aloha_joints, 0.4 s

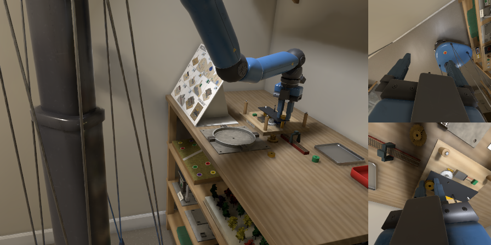R joints 29 26 69 0 -96 164, 529 -469 929, 0 0 -100, 24 97 0, 24. L joints 38 -3 116 0 -114 -38, 338 416 974, 0 0 -100, 0 -100 0, 94. Torso joints 802. Base. Camera -678 -551 1367, 85 36 -39, 40 -92 4
[0.661, -0.044, 2.033, -0.001, -1.987, -0.662, 1.00, 0.514, 0.462, 1.207, 0.002, -1.668, 2.870, 0.25, 0.802, 0.000, 0.000, 0.000]

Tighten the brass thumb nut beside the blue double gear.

[0.661, -0.044, 2.033, -0.001, -1.987, -0.662, 1.00, 0.514, 0.463, 1.206, 0.002, -1.667, 2.880, 0.41, 0.802, 0.000, 0.000, 0.000]
